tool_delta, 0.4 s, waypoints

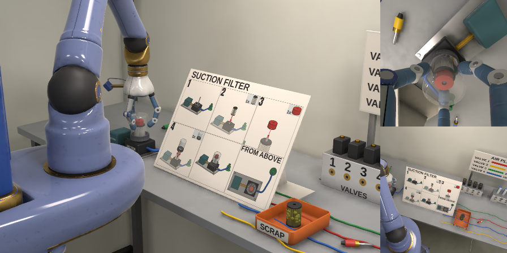R -157 533 1647, 0 100 0, 50 1 86, 46, tips 0 -31 146, 28 16 146, -26 16 146. Base. Camera 1448, 0 31 95, 100 1 0

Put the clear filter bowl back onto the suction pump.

R501499501500500604485t500530485i462477476m535477477 B500500500
